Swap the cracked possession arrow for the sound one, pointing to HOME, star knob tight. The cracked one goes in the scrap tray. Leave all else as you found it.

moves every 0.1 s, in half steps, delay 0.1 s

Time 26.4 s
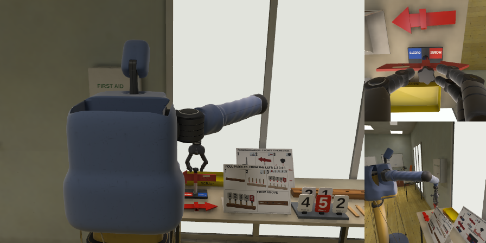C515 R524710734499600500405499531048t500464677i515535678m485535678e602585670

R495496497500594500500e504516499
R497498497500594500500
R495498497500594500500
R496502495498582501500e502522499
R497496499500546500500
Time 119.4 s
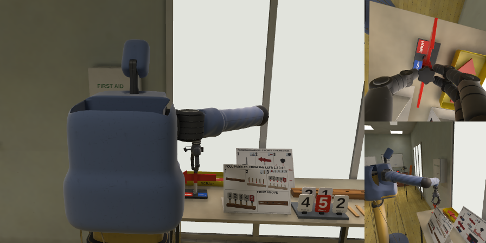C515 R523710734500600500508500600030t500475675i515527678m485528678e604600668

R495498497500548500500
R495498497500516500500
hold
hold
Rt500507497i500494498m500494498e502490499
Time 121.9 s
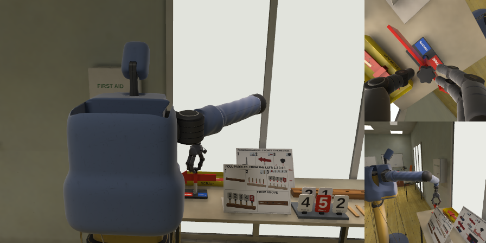C515 R523710735500600499442499418048t500464676i515534678m485535678e600582672

R495498497500404500500
R494498500502408499500
R495500497502412499500e493488504
R496496499500414500500e495492504
R495496497500410500500
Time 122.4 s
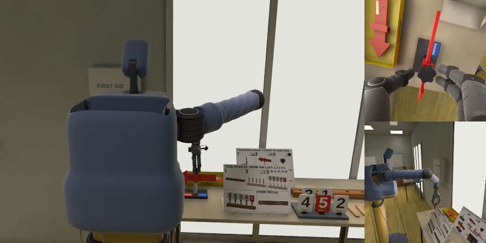C515 R522710736500600499527499404048t500464676i515534678m485535678e598578674

R497496497500404500500
R496496495500404500500
R494496495502406499500
R496498495502404499500e491478505
R497496497500404500500
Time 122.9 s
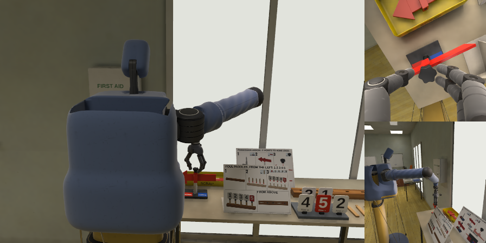C515 R522710735501600500593499463048t500464676i515534678m485535678e596573675

R497494497500404500500
R498498494500404500500
R499496496500404500500e489480505
R500496494500404500500
R498496494500418500500
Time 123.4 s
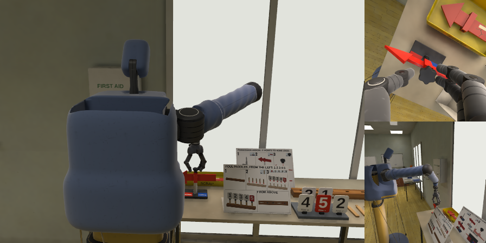C515 R522710734500600500584500554048t500464676i515534678m485535678e594566676

R499498496500458500500
R497498499
hold
hold
Rt500506500i500494500m500493499
Rt500511500i500488500m500487499
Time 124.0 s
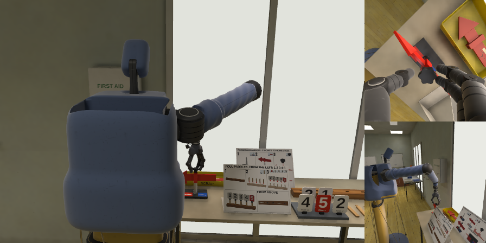C515 R522710734500600500573500568048t500464676i515534678m485535678e594565676

Rt500511500m500488500
Rt500504500i500497500m500497500
R497498497500502500500t500499499i500501499m500499499
R497498497500508500500t500504498i500497498m500496498e495500504
R497498497500542500500t500510496i500492497m500491497
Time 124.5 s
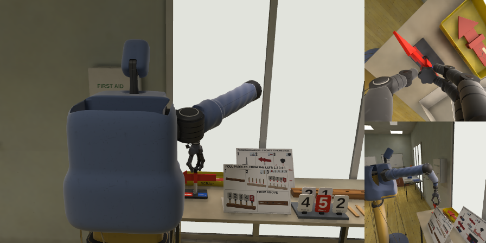C515 R522710734500600500575500566033t500473676i515527678m485529678e593565676

R496496499500576500500
R496496499500592500500t500510497i500490498m500488497
R497496499500596500500
R497496499500596500500m500488497e508524498
R497496499500598500500
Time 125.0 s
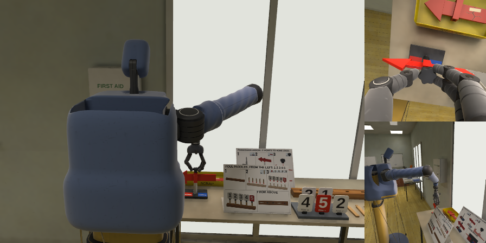C515 R522710735500600500599500489029t500475675i515526678m485527678e596571676

R496496499500598500500t500510497
R497496497500598500500
R497496497500598500500e509524495
R497496497500598500500
R497496497500596500500
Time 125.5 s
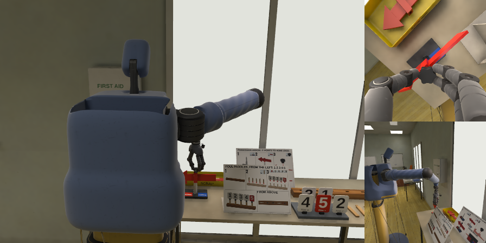C515 R523710736501600500550500413029t500475676i515525678m485527678e598577674

R497496497500596500500e507522496
R497498497500596500500
R495498497500596500500
R494496495500598500500e510528493
R494496495501598502500
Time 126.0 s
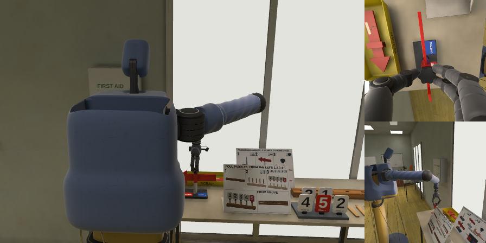C515 R524710735501600500460500408029t500474676i515524678m485526678e600583672

R495496497501598502500
R495498497498596501500
R495498497498594501500e502512499
R495498497500594500500
R495498497500594500500
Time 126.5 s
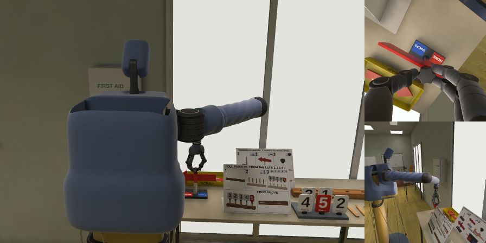C515 R524710735500600499403500475029t500473676i515524678m485526678e602588671

R495496497501594502500
R495498497501594502500e506518494
R495498497500592500500
R495496497500592500500t500512496i500494498m500492498
R495498497500592500500e505516494
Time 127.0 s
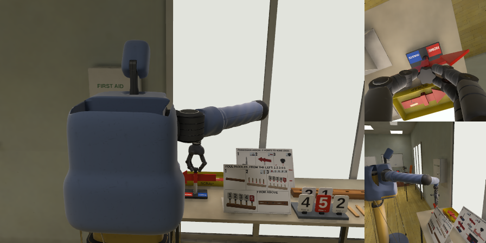C515 R523710734500600500420500560029t500473676i515524678m485526678e603593670

R495498497502594499500
R495496497502594499500
R495496497501594502500e503520495
R495498497501592502500
R495498497500592500500
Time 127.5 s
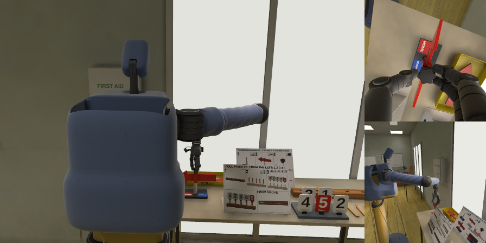C515 R523710734500600500497500600029t500474676i515524678m485526678e604597669

R495496497500568500500e500508500
R495498497500530500500
hold
hold
Rt500507498i500494498m500493498
R497496499500498500500t500502499i500498499m500498499e499488503
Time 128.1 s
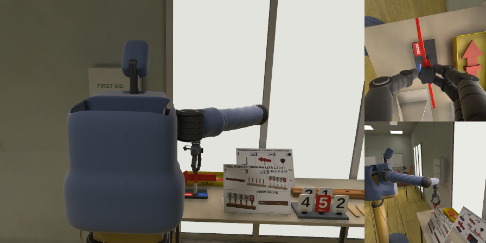C515 R522710734500600500528500596029t500474675i515525678m485527678e604598669

Rt500499500i500501500m500501500e499482503
R497496497500490500500t500498500i500502500m500502500e499484503
R499498496500458500500t500497500i500504500m500504500e499484503
R501496497500424500500t500496500i500505500m500504500
R502496499500410500500t500493500i500507500m500506500
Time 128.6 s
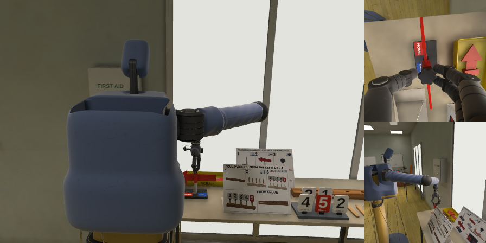C515 R522710734500600500505500600036t500471676i515528678m485530678e603593670

R501498497500406500500t500494501m500504500e499486503
R500496500500406500500
R500496500500406500500
R500498500500406500500t500499500e499484504
R498496501500406500500
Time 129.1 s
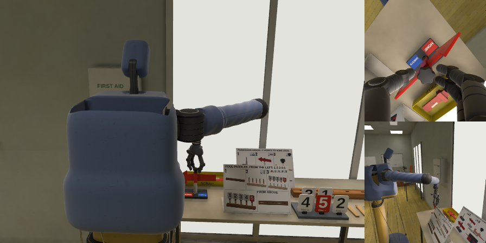C515 R523710734499600500424500565047t500465677i515534678m485535678e603588670

R498494501500406500500
R498498501500406500500e494484506
R498496501502406499500
R496496501502406499500
R497498499500406500500e492484507
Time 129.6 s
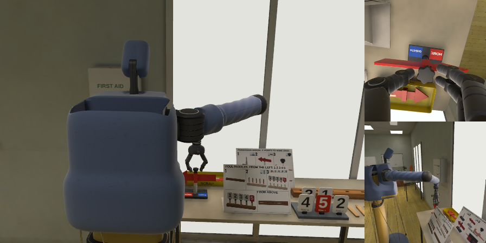C515 R523710735499600500401499489048t500464676i515534678m485535678e601584672

R498496501500406500500
R496496501500406500500
R496498499500408500500e492482507
R496496499500410500500e492490507
R494496500502412499500
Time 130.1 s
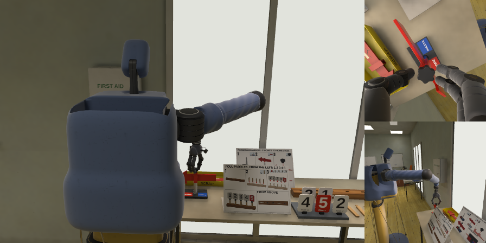C515 R523710735500600499448499415048t500464676i515534678m485535678e599578673

R495498497502410499500
R497496497500408500500
R495496497500406500500
R495496497500406500500e488478508
R494496495500406500500
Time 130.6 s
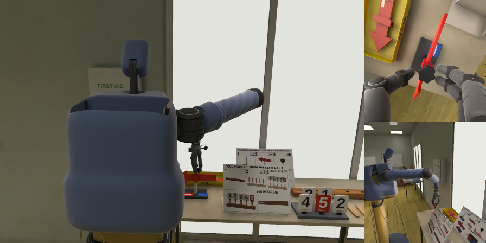C515 R522710735500600499533499405048t500464676i515534678m485535678e597575675

R495496497502406499500
R497496497502404499500e489480505
R498498494500406500500
R496496495500408500500
R496496495500406500500e489478505
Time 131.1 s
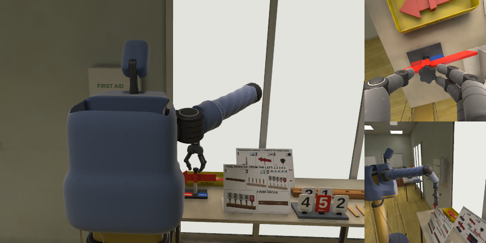C515 R522710735500600500597500477048t500464676i515534678m485535678e594567676

R499496496500418500500
R497496499500454500500
hold
hold
Rt500501500i500499500m500498500
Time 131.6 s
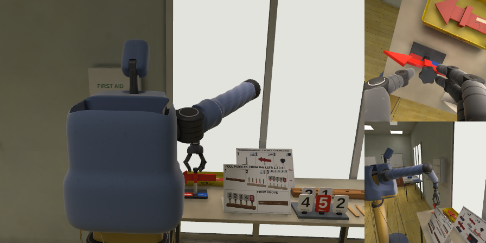C515 R522710735500600500597500525048t500464676i515534678m485535678e592564677

Rt500510500i500490500m500490500e508522498
Rt500512500i500489500m500488500e515528493
Rt500512500i500489500m500488500e513524494
R497496497500502500500t500499500i500501500m500499499
R495498497500508500500t500501498i500499499m500497498
